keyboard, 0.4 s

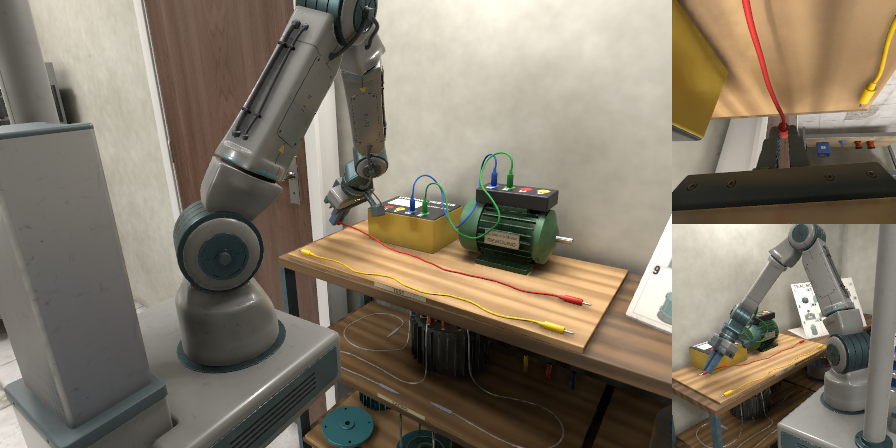R -18 330 1039, -36 76 54, -75 10 -65, 10. Camera 406, -2 31 95, 100 6 0

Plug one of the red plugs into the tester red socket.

> a2 r31 k1 q10 l13 x10
